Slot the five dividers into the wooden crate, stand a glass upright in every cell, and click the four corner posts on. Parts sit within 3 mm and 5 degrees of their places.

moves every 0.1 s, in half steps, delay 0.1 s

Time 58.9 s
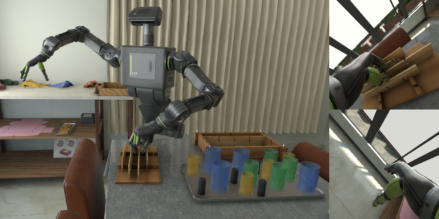C514 R326554614500600500413501451096t515488623i521606624m504606625r487607622l472604602e366489699 L481604495480598498598520507009t515465625i523441626m506441625r490460566l478461560e559555553

hold
Lt501492498i499504499m499504498
Lt501493498i499504498m499504498
hold
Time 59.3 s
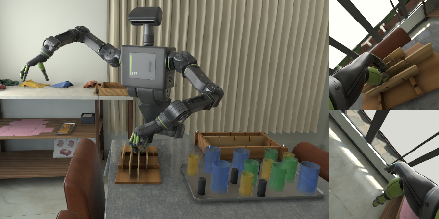C514 R326554614500600500413501451096t515488623i521606624m504606625r487607622l472604602e366489699 L481604495480598498598520507001t516460623i522444625m505444624r490460566l478461560e559555553

hold
Li499503499m500504498
hold
hold
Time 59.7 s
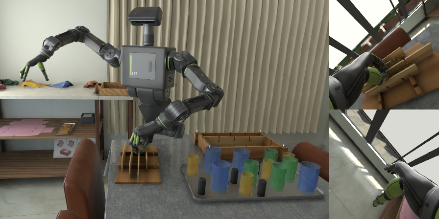C514 R326554614500600500413501451096t515488623i521606624m504606625r487607622l472604602e366489699 L481604495480598498598520507000t516459623i522444624m504444623r490460566l478461560e559555553

L500494500501506491500
L497490501500512481500
L493484500500512474500
L494480501499512471500
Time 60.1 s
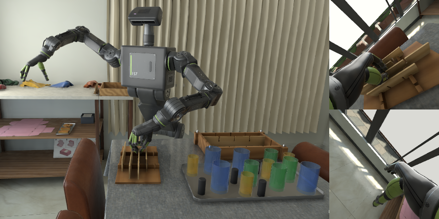C514 R326554614500600500413501451096t515488623i521606624m504606625r487607622l472604602e366489699 L481603495489599500599511502000t516459623i521444624m504445623r490460566l478461560e557554551

L499468502499508480500
L504454500500502493500
L504436500501496498500
L509422504500492500500
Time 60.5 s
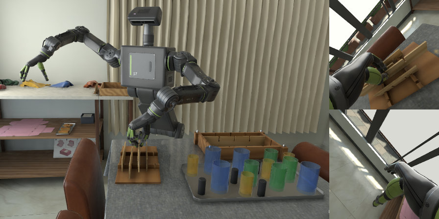C514 R326554614501600501413501451096t515488623i521606624m504606625r487607622l472604602e366489699 L481596495501600500600499498000t516459623i521444624m504445623r490460566l478461560e553548547

L542424513500478500500
L579434525502462501500
L606450535503454502500e619466559
L620466539502454504500e621460575
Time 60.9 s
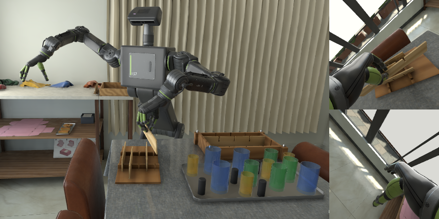C514 R326554614501600501413501451096t515488623i521606624m504606625r487607622l472604602e366489699 L492581498501600500598499518000t516459623i521444624m504445623r490460566l478461560e565542551

L626480540501454503500
L626488540502454501500
L623492541502456501500
L624494539502456501500
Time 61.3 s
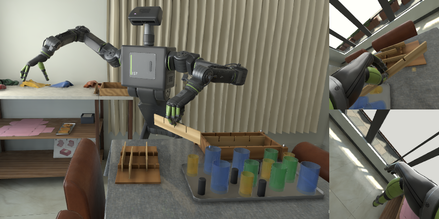C514 R326554614500600500413501451096t515488623i521606624m504606625r487607622l472604602e366489699 L519576507499600501586501551000t516459623i521444624m504445623r490460566l478461560e589533569

L624496539502456501500
L626498540502454501500
L626500540502454501500e528424604
L624504539502456501500e517436596
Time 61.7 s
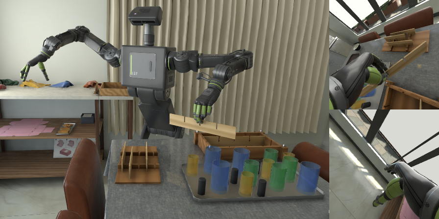C514 R326554614500600500413501451096t515488623i521606624m504606625r487607622l472604602e366489699 L546576516498600500564501577000t516459623i521444624m504445623r490460566l478461560e603515592

L624506539501456503500e506444587
L623510538502454501500e500450578
L615516536502454501500
L604520531500454500500
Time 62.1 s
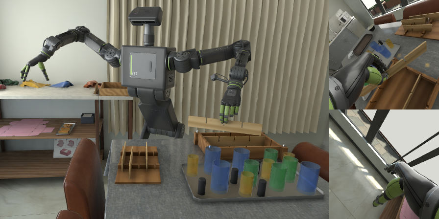C514 R326554614500600500413500451096t515488623i521606624m504606625r487607622l472604602e366489699 L572578525496600500535502594000t516459623i521444624m504445623r490460566l478461560e604503612

L585526526500454500500
L566530519500456500500
L540530511500468500500
L520526506500480500500
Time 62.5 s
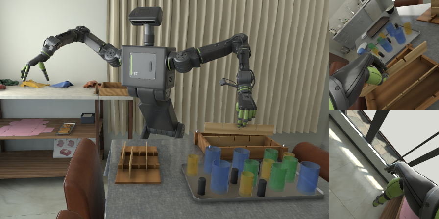C514 R326554614500600500413500451096t515488623i521606624m504606625r487607622l472604602e366489699 L590584530496600498503502600000t516459623i521444624m504445623r490460566l478461560e602495617

L506516502500490500500
L503506499
hold
hold
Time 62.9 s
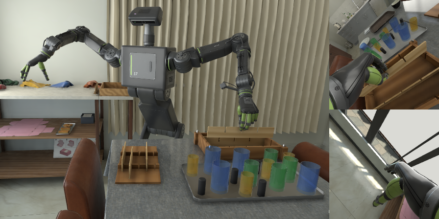C514 R326554614500600500413500451096t515488623i521606624m504606625r487607622l472604602e366489699 L591587531495600497496502600000t516459623i521444624m504445623r490460566l478461560e602494616

L498500499
L498500499498498499500
hold
L499498497500500500500
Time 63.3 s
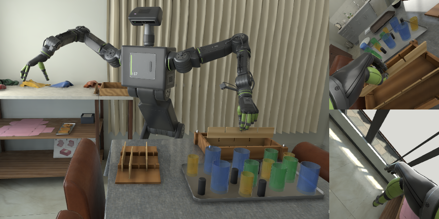C514 R326554614500600500413500451096t515488623i521606624m504606625r487607622l472604602e366489699 L591587531496600497496503600000t516459623i521444624m504445623r490460566l478461560e602495617

hold
hold
L498498499
hold
L499504502
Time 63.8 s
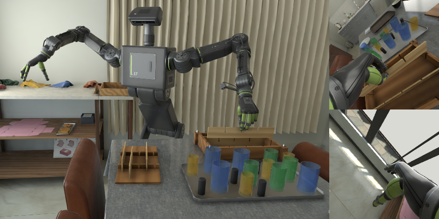C514 R326554614500600500413500451096t515488623i521606624m504606625r487607622l472604602e366489699 L591587531496600497496503600000t516459623i521444624m504445623r490460566l478461560e602495616

L498512503497502498500
L496516502496502500500
L498514499
L501510498
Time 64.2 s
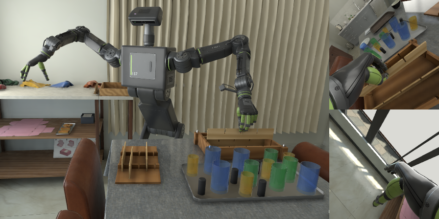C514 R326554614500600500413500451096t515488623i521606624m504606625r487607622l472604602e366489699 L591589532496600495497505600000t516459623i521444624m504445623r490460566l478461560e603497617

L501506498
L500504500
L498504499501500498500
L498506499500500496500
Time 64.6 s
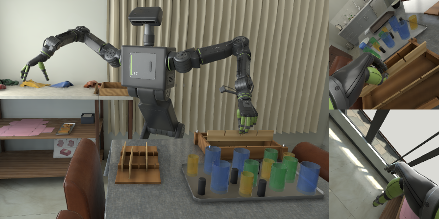C514 R326554614500600500413500451096t515488623i521606624m504606625r487607622l472604602e366489699 L591591532496600495497505600000t516459623i521444624m504445623r490460566l478461560e604499617

L498506499
L498508499
L501508498
L501506498
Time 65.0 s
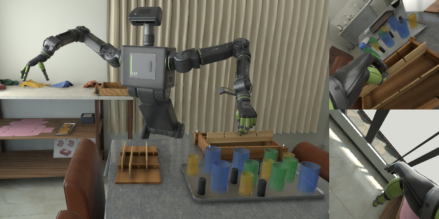C514 R326554614500600500413500451096t515488623i521606624m504606625r487607622l472604602e366489699 L591592532498600495497505600000t516459623i521444624m504445623r490460566l478461560e604501618

hold
hold
L500500500
hold
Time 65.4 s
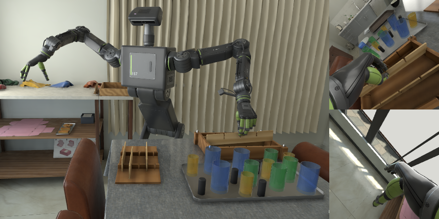C514 R326554614500600500413500451096t515488623i521606624m504606625r487607622l472604602e366489699 L591593532498600495497505600000t517459623i521444624m504445623r490460566l478461560e604502617

hold
L497498498
L494498498
hold
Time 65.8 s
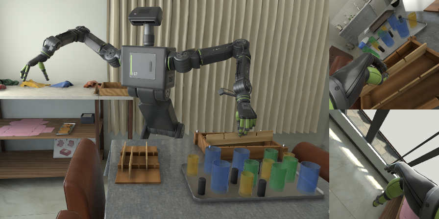C514 R326554614500600500413500451096t515488623i521606624m504606625r487607622l472604602e366489699 L591593532498600495497505600000t517459623i521444624m504445623r490460566l478461560e605502618

hold
L498500499
L501500498
hold
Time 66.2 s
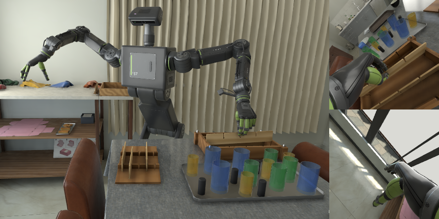C514 R326554614500600500413500451096t515488623i521606624m504606625r487607622l472604602e366489699 L590593532498600495497505600000t517459623i521444624m504445623r490460566l478461560e605502618

L500498500
hold
hold
hold
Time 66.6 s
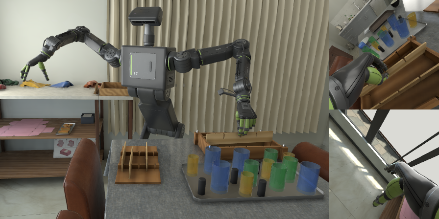C514 R326554614500600500413500451096t515488623i521606624m504606625r487607622l472604602e366489699 L591593532498600495497505600000t517459623i521444624m504445623r490460566l478461560e605502618

hold
L498500496
hold
hold
L497498498
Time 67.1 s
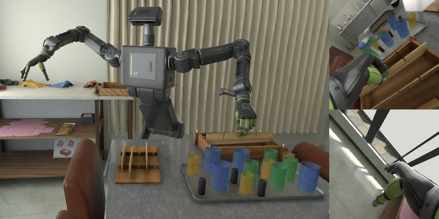C514 R326554614500600500413500451096t515488623i521606624m504606625r487607622l472604602e366489699 L590593532498600495497505600000t517459623i521444624m504445623r490460566l478461560e605502617

hold
hold
L497500498
L495500497
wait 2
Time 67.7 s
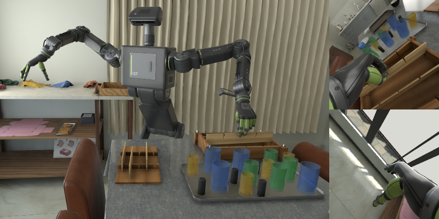C514 R327554614500600500413500451096t515488623i521606624m504606625r487607622l472604602e366489699 L590593531498600495497505600000t516459623i521444624m504445623r490460566l478461560e605502617

hold
L498498499
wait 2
L498488499
L497478498
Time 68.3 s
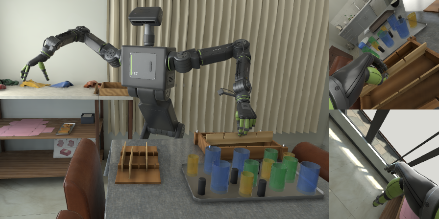C514 R326554614500600500413500451096t515488623i521606624m504606625r487607622l472604602e366489699 L590593531498600495497505600000t516459623i521444624m504445623r490460566l478461560e605502617

L498476499
L500478500
L501484498
hold
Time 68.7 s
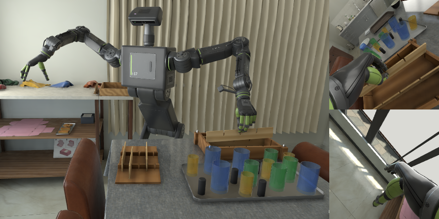C514 R326554614500600500413500451096t515488623i521606624m504606625r487607622l472604602e366489699 L590589531498600495497505600000t516459623i521444624m504445623r490460566l478461560e604499618

L499496497
hold
hold
hold
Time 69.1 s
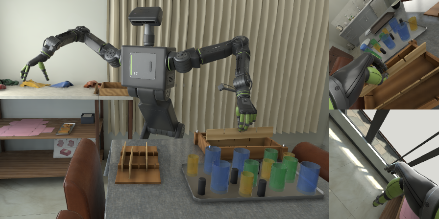C514 R326554614500600500413500451096t515488623i521606624m504606625r487607622l472604602e366489699 L590588531498600495497505600000t516459623i521444624m504445623r490460566l478461560e603498618

L503504499502500504500
L506510499
L504512498
L498510499
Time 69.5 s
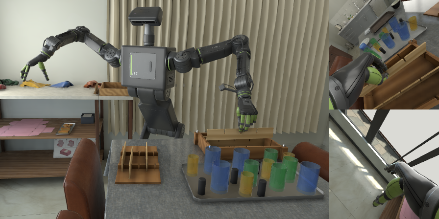C514 R326554614500600500413500451096t515488623i521606624m504606625r487607622l472604602e366489699 L591589531496600496497504600000t516459623i521444624m504445623r490460566l478461560e603497616

L497506498
L497504498
L498504499502502501500
L500506500501500503500
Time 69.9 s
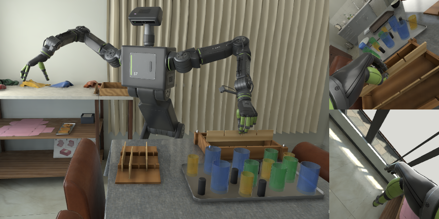C514 R326554614500600500413500451096t515488623i521606624m504606625r487607622l472604602e366489699 L591591531496600496497504600000t516459623i521444624m504445623r490460566l478461560e603498616

L501506498
L499506497499500502500
L498508499
L498508499
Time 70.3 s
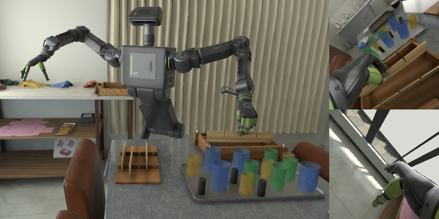C514 R326554614500600500413500451096t515488623i521606624m504606625r487607622l472604602e366489699 L591592531494600496497504600000t516459623i521444624m504445623r490460566l478461560e603498615

L497504498
hold
hold
L501500498
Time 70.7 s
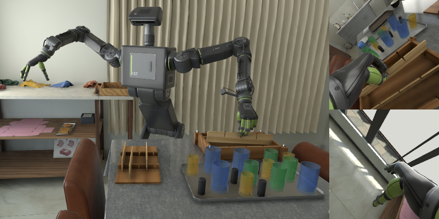C514 R327554614500600500413500451096t515488623i521606624m504606625r487607622l472604602e366489699 L591594531494600496497504600000t516459623i521444624m504445623r490460566l478461560e604499615

L504500500
L504498500
hold
L499498497
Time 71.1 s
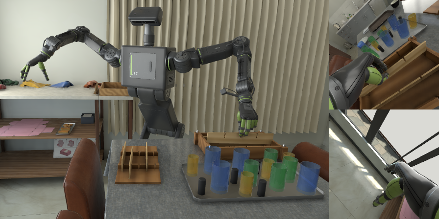C514 R326554614500600500413500451096t515488623i521606624m504606625r487607622l472604602e366489699 L592594531494600496497504600000t517459623i521444624m504445623r490460566l478461560e603499615

L497500498
hold
hold
hold
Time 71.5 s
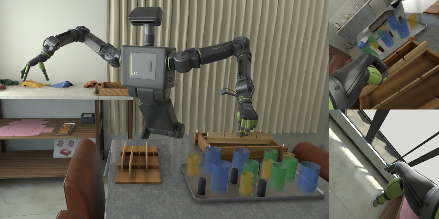C514 R326554614500600500413500451096t515488623i521606624m504606625r487607622l472604602e366489699 L591594531494600496497504600000t516459623i521444624m504445623r490460566l478461560e604499615

hold
L500498500
hold
hold
L497500501
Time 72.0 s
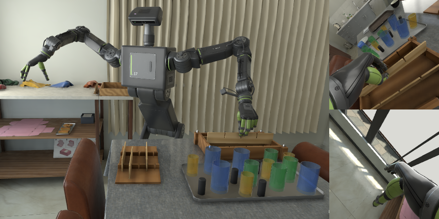C514 R326554614500600500413500451096t515488623i521606624m504606625r487607622l472604602e366489699 L591594531494600496497504600000t517459623i521444624m504445623r490460566l478461560e604499615

L496500500
hold
hold
hold
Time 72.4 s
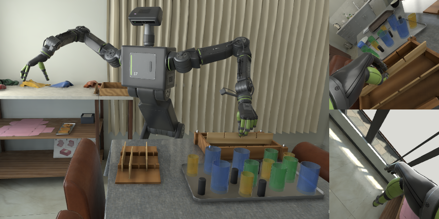C514 R326554614500600500413500451096t515488623i521606624m504606625r487607622l472604602e366489699 L591594532494600496497504600000t516459623i521444624m504445623r490460566l478461560e604499615

L498488499
L498478499
L500474500
L501476498
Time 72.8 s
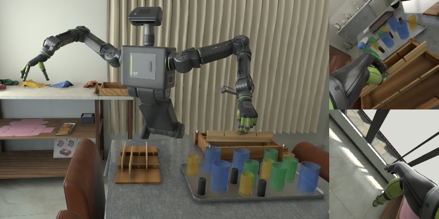C514 R326554614500600500413500451096t515488623i521606624m504606625r487607622l472604602e366489699 L591591532494600496497504600000t516459623i521444624m504445623r490460566l478461560e603497615

L499484497
hold
L498498499
hold
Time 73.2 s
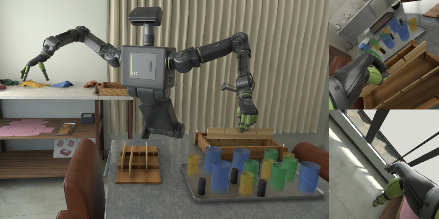C514 R326554614500600500413500451096t515488623i521606624m504606625r487607622l472604602e366489699 L591588531494600496497504600000t517459623i521444624m504445623r490460566l478461560e602494615

hold
L498502499501500498500
L498506496
L499508497
L501510498
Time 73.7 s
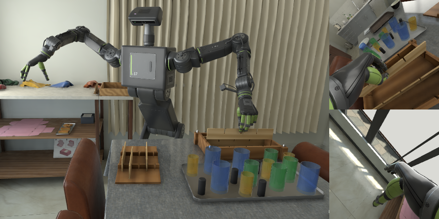C514 R326554614500600500413500451096t515488623i521606624m504606625r487607622l472604602e366489699 L591589531495600496497503600000t517459623i521444624m504445623r490460566l478461560e602495615

L500508500
L500504500
L498504499
L497504498501500498500
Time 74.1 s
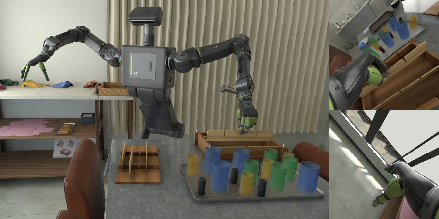C514 R326554614500600500413500451096t515488623i521606624m504606625r487607622l472604602e366489699 L591591531495600496497503600000t516459623i521444624m504445623r490460566l478461560e603496615

L497506498
L498506499501500498500
L498508499
L498508499
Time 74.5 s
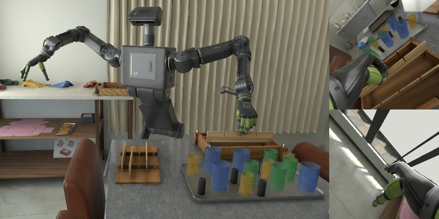C514 R326554614500600500413500451096t515488623i521606624m504606625r487607622l472604602e366489699 L591592531496600497497503600000t516459623i521444624m504445623r490460566l478461560e603498615

hold
hold
hold
L499502497
L499504497
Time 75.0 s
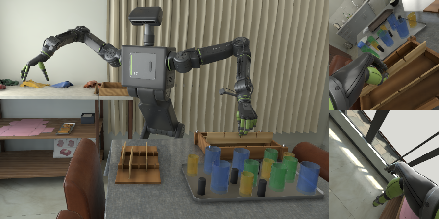C514 R326554614500600500413500451096t515488623i521606624m504606625r487607622l472604602e366489699 L591593531496600497497503600000t516459623i521444624m504445623r490460566l478461560e604499615

L499512497
L498518499
L498522499
L500524500
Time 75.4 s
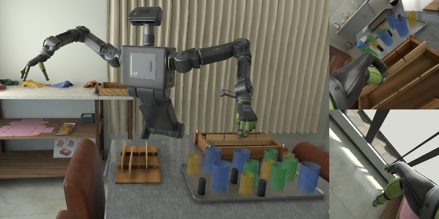C514 R326554614500600500413500451096t515488623i521606624m504606625r487607622l472604602e366489699 L591596531496600497497503600000t516459623i521444624m504445623r490460566l478461560e604502614

L498524499
L497522498
L498520499
L498518499
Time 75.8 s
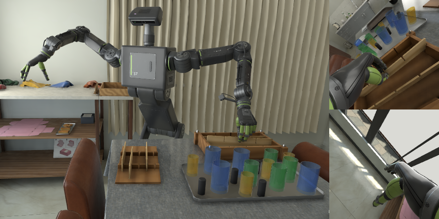C514 R326554614500600500413500451096t515488623i521606624m504606625r487607622l472604602e366489699 L591601531496600497497503600000t516459623i521444624m504446623r490460566l478461560e605506614

hold
hold
hold
Lt500497499i500502499m500501499
